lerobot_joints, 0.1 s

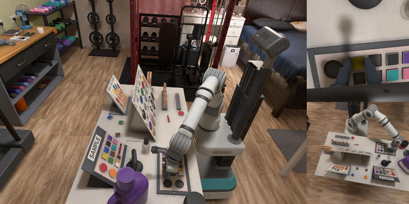R joints -56 32 83 -12 65 65, 427 467 829, 15 -11 -98, -8 -99 10, 26. Torso joints 285. Camera 554 981 1607, -7 -80 -59, -100 5 5
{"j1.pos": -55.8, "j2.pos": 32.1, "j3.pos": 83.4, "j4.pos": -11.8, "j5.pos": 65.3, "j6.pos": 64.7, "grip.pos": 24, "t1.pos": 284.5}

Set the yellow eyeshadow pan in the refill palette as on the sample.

{"j1.pos": -55.8, "j2.pos": 32.1, "j3.pos": 83.6, "j4.pos": -12.0, "j5.pos": 64.8, "j6.pos": 64.8, "grip.pos": 19, "t1.pos": 284.5}
